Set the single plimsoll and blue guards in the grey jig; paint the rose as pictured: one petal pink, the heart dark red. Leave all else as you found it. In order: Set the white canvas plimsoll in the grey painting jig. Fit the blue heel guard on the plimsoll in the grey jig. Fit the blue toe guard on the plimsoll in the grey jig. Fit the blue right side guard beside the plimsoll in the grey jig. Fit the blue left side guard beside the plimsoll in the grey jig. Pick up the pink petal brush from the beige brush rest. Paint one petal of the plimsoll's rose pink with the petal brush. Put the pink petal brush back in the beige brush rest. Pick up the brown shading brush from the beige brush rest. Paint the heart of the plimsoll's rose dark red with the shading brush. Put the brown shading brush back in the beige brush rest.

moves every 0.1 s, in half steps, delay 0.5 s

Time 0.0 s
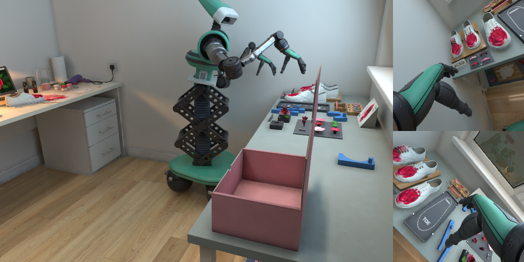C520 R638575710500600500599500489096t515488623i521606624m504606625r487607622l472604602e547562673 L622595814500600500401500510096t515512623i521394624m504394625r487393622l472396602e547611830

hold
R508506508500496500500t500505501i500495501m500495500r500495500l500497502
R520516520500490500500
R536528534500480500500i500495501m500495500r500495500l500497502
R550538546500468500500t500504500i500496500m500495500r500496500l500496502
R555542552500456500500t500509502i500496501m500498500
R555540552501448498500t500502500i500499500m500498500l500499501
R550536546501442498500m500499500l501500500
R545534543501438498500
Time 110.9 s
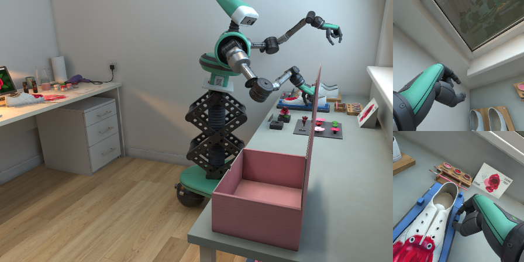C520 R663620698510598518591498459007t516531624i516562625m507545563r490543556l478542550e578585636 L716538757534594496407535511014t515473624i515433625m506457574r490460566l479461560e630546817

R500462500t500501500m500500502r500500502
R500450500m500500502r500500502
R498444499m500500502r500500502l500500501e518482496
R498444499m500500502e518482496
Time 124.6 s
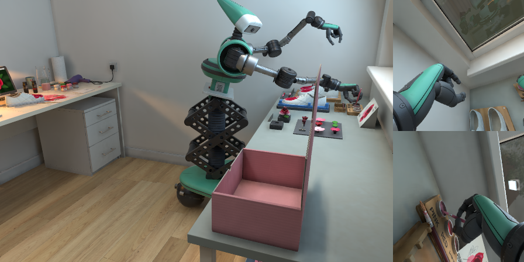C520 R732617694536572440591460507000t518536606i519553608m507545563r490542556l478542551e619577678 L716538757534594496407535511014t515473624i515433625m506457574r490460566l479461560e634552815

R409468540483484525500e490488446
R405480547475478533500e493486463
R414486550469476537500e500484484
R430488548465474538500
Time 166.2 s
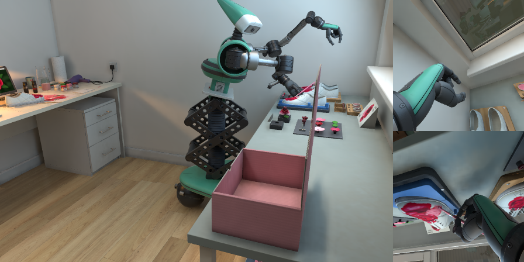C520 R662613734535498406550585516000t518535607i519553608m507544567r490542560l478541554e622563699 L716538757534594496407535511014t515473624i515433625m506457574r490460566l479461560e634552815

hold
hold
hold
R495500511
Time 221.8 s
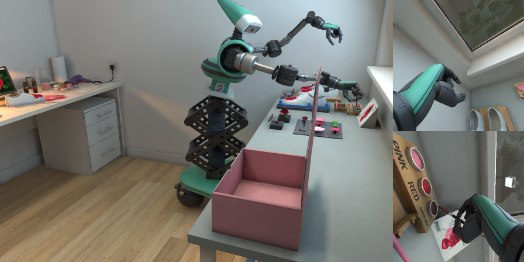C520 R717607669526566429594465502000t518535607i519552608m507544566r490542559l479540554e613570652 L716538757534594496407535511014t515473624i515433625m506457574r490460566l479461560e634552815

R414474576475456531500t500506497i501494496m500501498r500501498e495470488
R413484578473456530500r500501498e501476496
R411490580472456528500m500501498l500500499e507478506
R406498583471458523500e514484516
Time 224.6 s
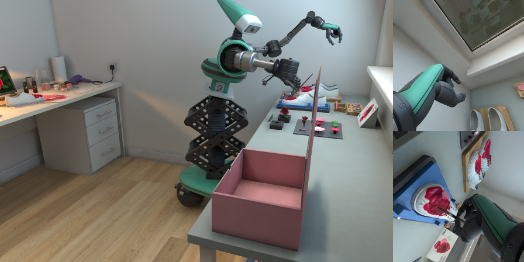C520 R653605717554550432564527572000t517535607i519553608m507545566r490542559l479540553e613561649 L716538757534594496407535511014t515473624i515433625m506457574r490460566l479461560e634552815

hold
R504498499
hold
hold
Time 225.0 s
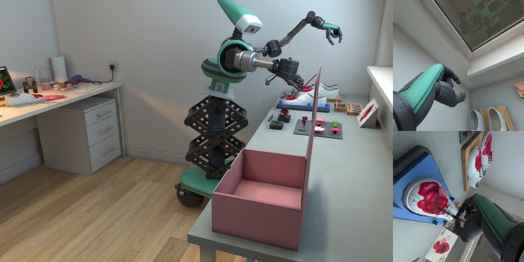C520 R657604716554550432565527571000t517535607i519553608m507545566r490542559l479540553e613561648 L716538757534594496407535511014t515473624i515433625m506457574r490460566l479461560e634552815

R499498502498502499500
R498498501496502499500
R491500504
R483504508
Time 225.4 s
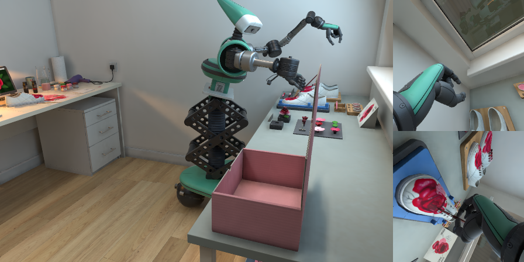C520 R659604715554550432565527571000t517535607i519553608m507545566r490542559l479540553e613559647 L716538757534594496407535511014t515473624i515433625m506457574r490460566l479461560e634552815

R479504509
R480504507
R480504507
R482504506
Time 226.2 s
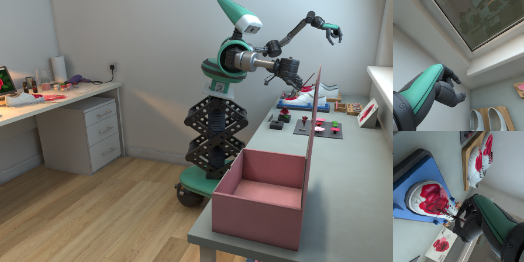C520 R655604717554548431566528570000t517535607i519553608m507545566r490542559l479540553e614560650 L716538757534594496407535511014t515473624i515433625m506457574r490460566l479461560e634552815

R519496492
R519494492
R519494492
R516494494
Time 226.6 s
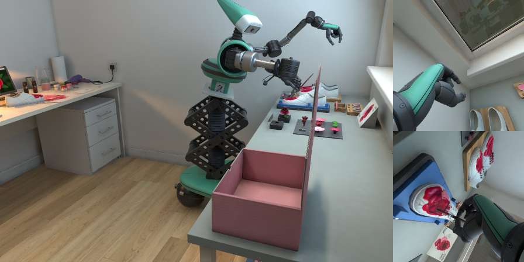C520 R654604718552548429567529569000t517535607i519553608m507545566r490542559l479540553e615561651 L716538757534594496407535511014t515473624i515433625m506457574r490460566l479461560e634552815

R511496499498502499500
R503498503498504501500
R492502506
R483506508
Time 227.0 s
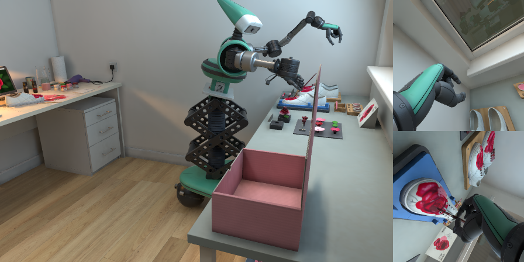C520 R657604716552548429567529568000t517535607i519553608m507545566r490542559l479540553e615560651 L716538757534594496407535511014t515473624i515433625m506457574r490460566l479461560e634552815

R480506507
R480504505
R480502507
R480502507498500499500e505498512
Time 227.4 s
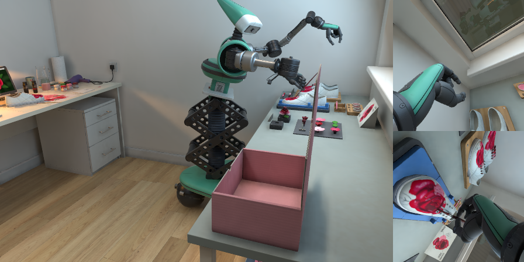C520 R659603716550548428568530567000t517535607i519553608m507545566r490542559l479540553e615560651 L716538757534594496407535511014t515473624i515433625m506457574r490460566l479461560e634552815

R490500506498502499500
R505498503498504499500
R513498497
R516498494
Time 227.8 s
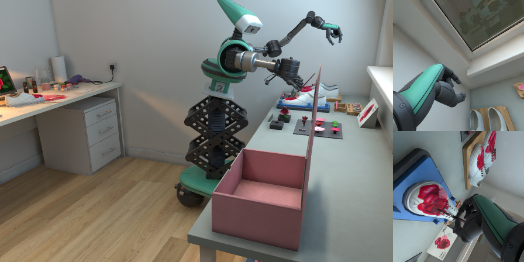C520 R655604717550548428568530567000t517535607i519553608m507545566r490542559l479540553e615561652 L716538757534594496407535511014t515473624i515433625m506457574r490460566l479461560e634552815

R519496492
R519494492
R517494492
R516494494
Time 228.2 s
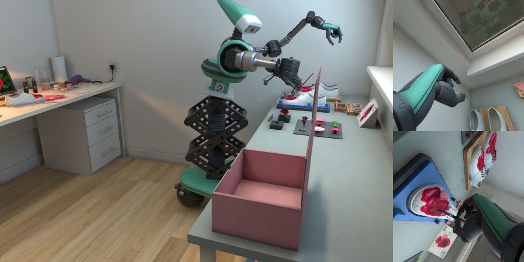C520 R654604718549546426569531565000t517535607i519553608m507545566r490542559l479540553e616561654 L716538757534594496407535511014t515473624i515433625m506457574r490460566l479461560e634552815

hold
hold
R500500500
hold
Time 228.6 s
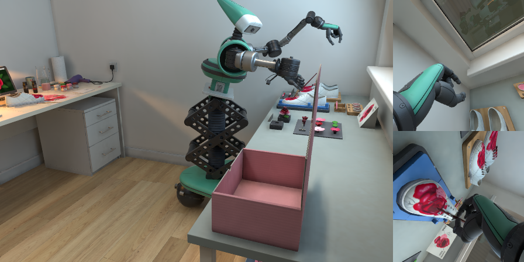C520 R658603717549546426569531565000t517535607i519553608m507545566r490542559l479540553e616560653 L716538757534594496407535511014t515473624i515433625m506457574r490460566l479461560e634552815

hold
hold
R498500501
R497502503502498501500
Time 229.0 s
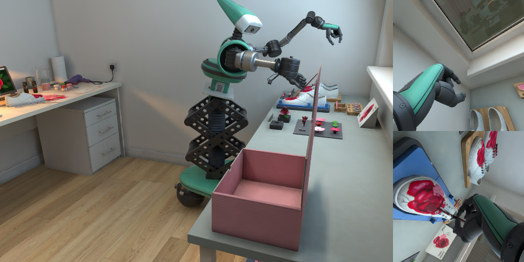C520 R660603716549547426569531565000t517535607i519553608m507545566r490542559l479540553e616560653 L716538757534594496407535511014t515473624i515433625m506457574r490460566l479461560e634552815

R492504506
R486506507500500500500
R481504508
R480504507
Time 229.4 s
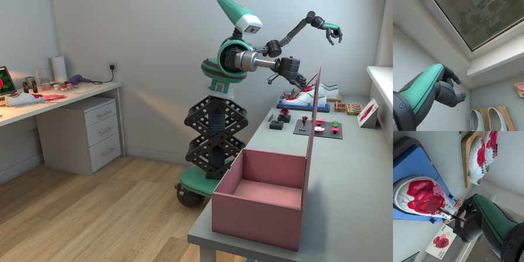C520 R660603716549547426569531565000t517535607i519553608m507545566r490542559l479540553e616560653 L716538757534594496407535511014t515473624i515433625m506457574r490460566l479461560e634552815

R480502507
R482502506
R493500504499502502500
R504500501498504501500
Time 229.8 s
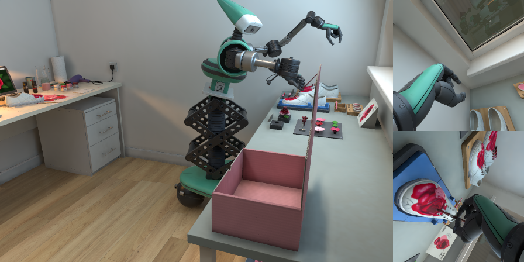C520 R658604717549547427569531566000t517535607i519553608m507545566r490542559l479540553e616561653 L716538757534594496407535511014t515473624i515433625m506457574r490460566l479461560e634552815

R513498499
R516498496e501490498
R518496494
R519494492
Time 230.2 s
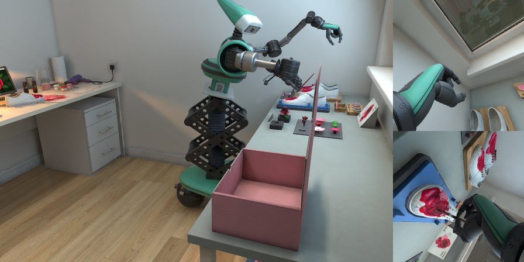C520 R654605719549547427569531566000t517535607i519553608m507545566r490542559l479540553e616562654 L716538757534594496407535511014t515473624i515433625m506457574r490460566l479461560e634552815

R517494492
R514494493
R509496496
hold
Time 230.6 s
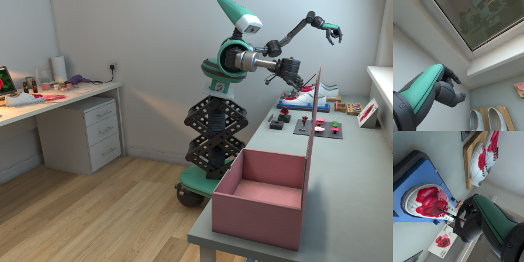C520 R657604718547547425570532564000t517535607i519553608m507545566r490542559l479540553e617561655 L716538757534594496407535511014t515473624i515433625m506457574r490460566l479461560e634552815

hold
hold
R490490514
R485478527
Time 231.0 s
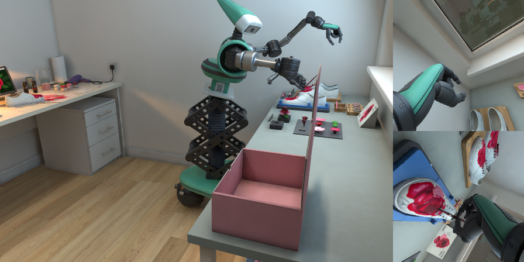C520 R660603717547547425570532564000t517535607i519553608m507545566r490542559l479540553e616560654 L716538757534594496407535511014t515473624i515433625m506457574r490460566l479461560e634552815

R501462519502500499500
R528450495505504497500
R560450462510510494500
R581458437515516491500e479480455
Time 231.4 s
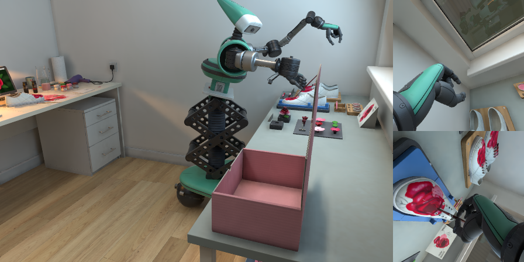C520 R660603717547547425570532564000t517535607i519553608m507545566r490542559l479540553e616560654 L716538757534594496407535511014t515473624i515433625m506457574r490460566l479461560e634552815

R591472421520524487500e473488452
R591482414525530482500t502503498
R587492413529534477500t502504498i500495497
R582504416530538473500t502505498m500500499r500500499l500501499
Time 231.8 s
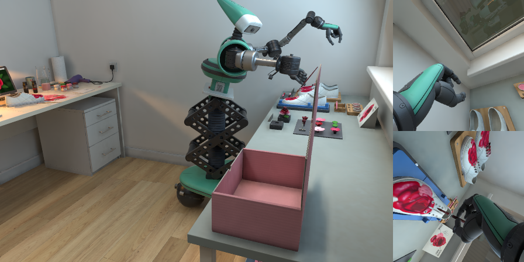C520 R663595719547548426571529564000t517535607i519553608m507545566r490542559l479540553e617558656 L716538757534594496407535511014t515473624i515433625m506457574r490460566l479461560e634552815

R578514417529540470500m500500498r500501498
R575524420527542468500t500506497i501494496m500500497l500501498e495524497
R579532421523540467500r500501498e502524507
R584540425519536468500e508528517
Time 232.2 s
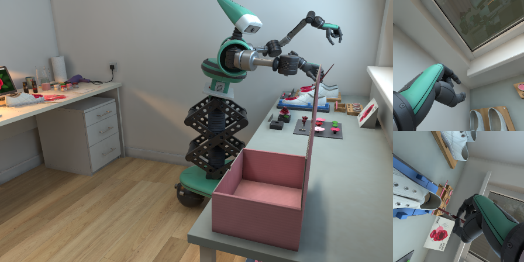C520 R681590702538555426584512552000t518535606i519553608m507545566r490542559l479540553e613556647 L716538757534594496407535511014t515473624i515433625m506457574r490460566l479461560e634552815

R584546431515528473500e512530526
R579548442509520480500e514528533
R566544455506512485500e514522533
R550542468503506490500
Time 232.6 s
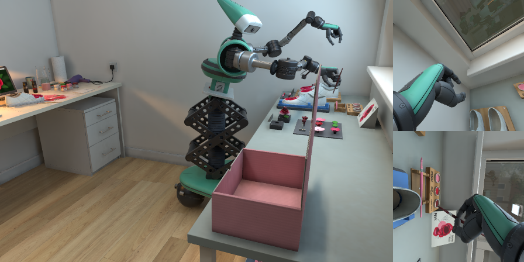C520 R697594685528564428596485524000t518535607i519552608m507545564r490543557l478541552e610560644 L716538757534594496407535511014t515473624i515433625m506457574r490460566l479461560e634552815

R529538483
R511534497
R501530502i501495497m500501499
R499530502t500503499i501496498
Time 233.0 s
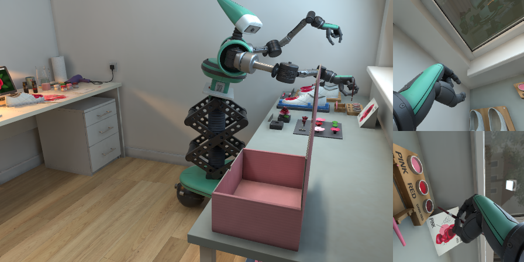C520 R715603670525566429595468503000t518535607i519552608m507544563r490543556l478541551e613566649 L716538757534594496407535511014t515473624i515433625m506457574r490460566l479461560e634552815

R499528502i500497498m499500502r500499501l501500501
R498524501r500499502l501499502
R498514501i501497498m500499503
R499504502m500499502r500499502l500499502
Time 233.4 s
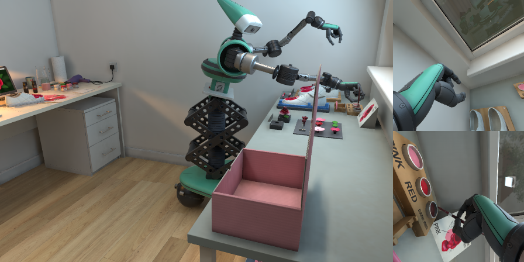C520 R720610667526566429594465502000t518535607i519552608m507545563r490543556l478541551e614569654 L716538757534594496407535511014t515473624i515433625m506457574r490460566l479461560e634552815

hold
hold
hold
hold
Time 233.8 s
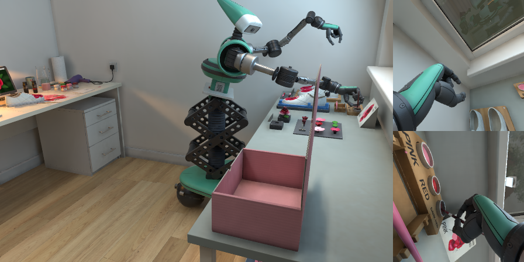C520 R720616667526566429594465502000t518535607i519553608m506545565r490542558l479541553e614572655 L716538757534594496407535511014t515473624i515433625m506457574r490460566l479461560e634552815

hold
R498478499
R496456499
R481440508e496472476
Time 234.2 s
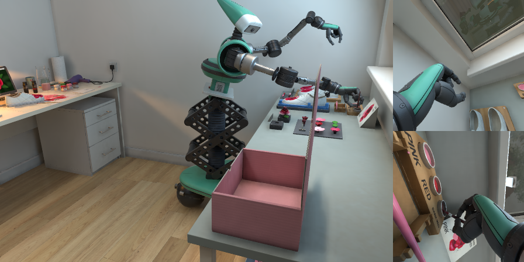C520 R720616667526566429594465502000t518535607i519553608m506544566r490541559l478540554e614572655 L716538757534594496407535511014t515473624i515433625m506457574r490460566l479461560e634552815

R461438521499498504500
R435438543496492509500m500500501
R416444559494484515500t500503498i500496497
R405452568488476524500t500504498i500495497m500501499r500501499l500501499e484472467
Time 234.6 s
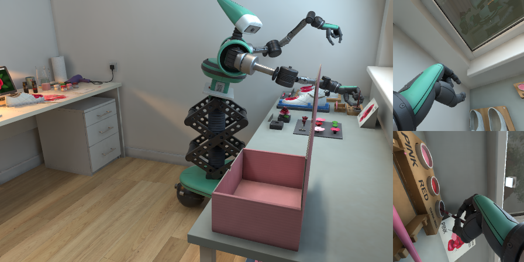C520 R720613667526566429593464502000t518535607i519553608m506544566r490541559l478540554e614572655 L716538757534594496407535511014t515473624i515433625m506457574r490460566l479461560e634552815

R406456574482470528500t500505498i501495497m500501498r500501498l500501498e490466477
R411464578479464532500i501494497m500500497e497468489
R415472581474462535500t500506497i501494496m500500498r499501498l500501498e502472499
R414482583470460534500e511476511
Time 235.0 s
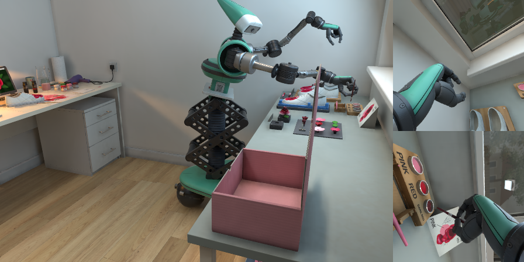C520 R710601674527565429595468507000t518535607i519553608m506544567r490541559l478540554e612567649 L716538757534594496407535511014t515473624i515433625m506457574r490460566l479461560e634552815

R413488587469460531500m500501499e517478521
R409498588470462527500r500500499e521484530
R407504587474468522500e527488540
R404516582477474517500e528498549
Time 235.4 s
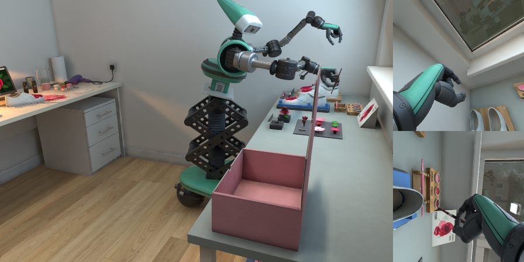C520 R691592689531562428594489532000t518535607i519552608m506544565r490542558l478541552e609561643 L716538757534594496407535511014t515473624i515433625m506457574r490460566l479461560e634552815

R406524574480480513500e530506558
R417530563487486509500e526512552
R431536548492490506500
R454534527
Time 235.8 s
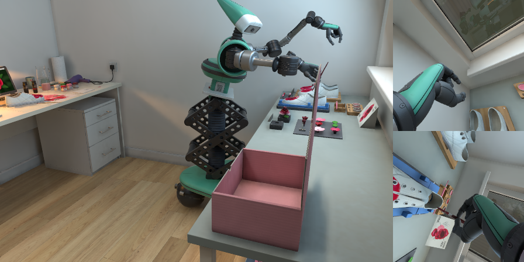C520 R673590707540553425581517556000t518535607i519552608m506545563r490543556l478542551e612556646 L716538757534594496407535511014t515473624i515433625m506457574r490460566l479461560e634552815

R472530511i501495497m500500499
R487516503t500503499i501496498m500499500
R496506501i501497498m500499502r500500501l501499501
Rm500499503r500499502l501499502
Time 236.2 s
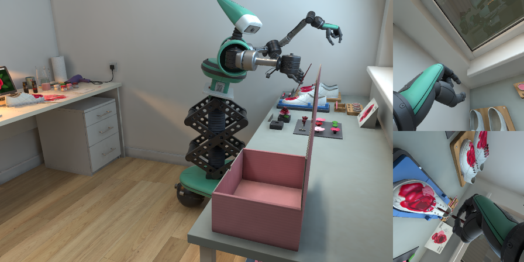C520 R655595721547547425571530564000t518535607i519552608m506545563r490543556l478542551e618557657 L716538757534594496407535511014t515473624i515433625m506457574r490460566l479461560e634552815

Rm500500503r500499503
R501500498m500500502l501499502
R509508490498500499500
R517514482498500501500
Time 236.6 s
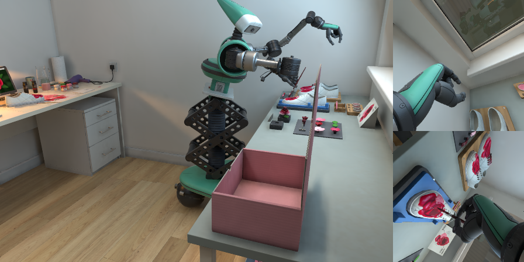C520 R650600724547547425570531564000t518535607i519552608m506545563r490543556l478542551e619560661 L716538757534594496407535511014t515473624i515433625m506457574r490460566l479461560e634552815

R518516478
R513512481
R510510486
R510510492
